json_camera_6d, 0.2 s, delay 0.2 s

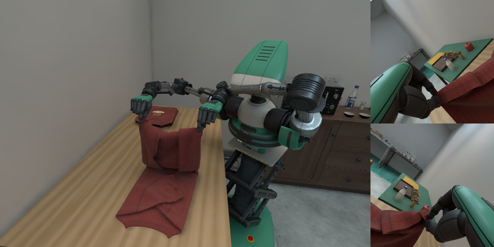R -184 -10 834, -14 97 -18, -13 -20 -97, 0, tips 15 40 123, 16 55 124, 7 45 62, -10 43 56, -22 42 51. L 62 23 796, -27 96 0, 43 12 90, 0, tips 16 -40 123, 16 -55 124, 7 -45 63, -10 -43 56, -22 -42 51. Base. Camera 1434, 4 -91 -42
{"right": {"position": [-0.184, -0.010, 0.834], "rotation": [0.981, 0.113, -0.157, -0.132, -0.198, -0.971], "gripper": 0.000, "thumb": [0.015, 0.040, 0.123], "index": [0.016, 0.055, 0.124], "middle": [0.007, 0.045, 0.062], "ring": [-0.010, 0.043, 0.056], "little": [-0.022, 0.042, 0.051]}, "left": {"position": [0.062, 0.023, 0.796], "rotation": [-0.861, -0.247, 0.445, 0.428, 0.120, 0.896], "gripper": 0.000, "thumb": [0.016, -0.040, 0.123], "index": [0.016, -0.055, 0.124], "middle": [0.007, -0.045, 0.063], "ring": [-0.010, -0.043, 0.056], "little": [-0.022, -0.042, 0.051]}, "base": [0.000, 0.000, 0.000]}

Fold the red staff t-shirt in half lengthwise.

{"right": {"position": [-0.184, -0.012, 0.837], "rotation": [0.981, 0.112, -0.157, -0.132, -0.202, -0.970], "gripper": 0.000, "thumb": [0.017, 0.048, 0.120], "index": [0.018, 0.046, 0.120], "middle": [0.007, 0.045, 0.063], "ring": [-0.011, 0.043, 0.056], "little": [-0.021, 0.041, 0.052]}, "left": {"position": [0.063, 0.021, 0.798], "rotation": [-0.861, -0.245, 0.445, 0.428, 0.124, 0.895], "gripper": 0.000, "thumb": [0.016, -0.050, 0.119], "index": [0.018, -0.045, 0.120], "middle": [0.007, -0.044, 0.063], "ring": [-0.010, -0.044, 0.056], "little": [-0.021, -0.041, 0.051]}, "base": [0.000, 0.000, 0.000]}
